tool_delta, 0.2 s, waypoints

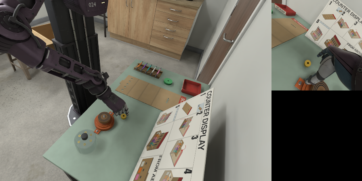R -23 533 406, 7 99 13, 92 -1 -40, 51, tips 13 -4 104, 13 82 105, 5 37 62, -9 34 56, -18 33 50. Base. Camera 598, 7 70 71, 99 -10 0

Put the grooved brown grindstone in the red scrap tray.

R482482486494516529499t500500500i500500500m500500499r500500500l500500500 B500500500
